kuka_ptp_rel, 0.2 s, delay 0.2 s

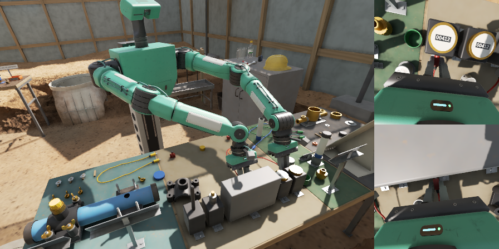R joints 86 -7 -115 40 -95 61 -111, 803 35 58, 36 -9 -93, -26 -97 0, 13. L joints 83 18 -103 42 93 -57 10, 854 219 57, 30 -7 -95, -25 -97 -1, 13. Torso joints 667. Base. Camera 1117 -418 642, -73 46 -51, 57 82 -6

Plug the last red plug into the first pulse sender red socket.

R: PTP_REL {A1 -0.27, A2 -0.40, A3 -0.06, A4 -1.09, A5 -0.09, A6 -0.15, A7 -0.61}
R: GRIP(0.1)
L: PTP_REL {A1 -0.30, A2 -0.41, A3 0.33, A4 -0.95, A5 0.14, A6 0.38, A7 -0.63}
L: GRIP(0.0)
SET_base({forward -0.3, left 0.1, turn_left 0.01})
